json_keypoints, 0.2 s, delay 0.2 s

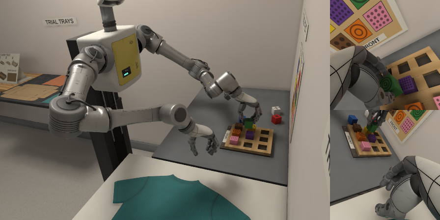R 584 -267 912, -2 0 -100, 76 64 -2, 38, tips 14 24 134, 25 78 136, 7 78 136, -11 79 131. L 720 60 883, 1 0 -100, -98 -22 -1, 31, tips 15 -27 134, 25 -74 135, 6 -74 135, -11 -68 131. Base. Camera 831 -1017 1528, -41 78 -47, 91 41 -11
{"right": {"points": [586.6, -267.6, 1032.1, 561.6, -285.9, 912.5, 606.2, -248.3, 911.7], "thumb": [14.1, 23.5, 134.1], "index": [25.4, 77.8, 135.8], "middle": [6.9, 78.3, 135.9], "ring": [-11.3, 78.7, 131.2]}, "left": {"points": [718.6, 59.7, 1002.6, 694.9, 54.6, 882.3, 745.0, 65.8, 882.9], "thumb": [14.6, -26.5, 134.3], "index": [24.6, -74.0, 135.4], "middle": [6.2, -74.2, 135.4], "ring": [-11.3, -68.3, 131.2]}, "base": [0.0, 0.0, 0.000]}

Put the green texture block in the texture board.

{"right": {"points": [586.5, -267.3, 1032.1, 561.6, -285.7, 912.6, 606.2, -248.1, 911.8], "thumb": [14.2, 23.8, 134.1], "index": [24.6, 77.7, 135.5], "middle": [7.1, 78.9, 135.9], "ring": [-11.2, 79.1, 131.2]}, "left": {"points": [729.1, -15.2, 1000.1, 713.1, -16.1, 879.9, 749.1, -14.6, 880.4], "thumb": [14.6, -40.2, 131.3], "index": [23.8, -65.4, 133.5], "middle": [5.9, -67.5, 133.4], "ring": [-11.4, -68.5, 131.2]}, "base": [0.1, 0.0, 0.000]}
